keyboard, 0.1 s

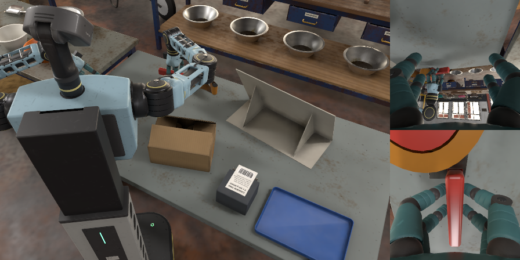R -104 975 1277, 1 100 7, -32 7 -94, 15, tips 19 -16 130, 19 16 130, -19 16 131, -19 -16 130. L -445 837 1106, 41 82 39, -69 0 72, 96, tips 19 56 131, 19 -55 131, -19 -56 131, -19 55 131. Base. Camera 1839, -1 73 68, 100 1 0

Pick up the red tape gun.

R> a2 r10 w2 i4 e3 l1 x15
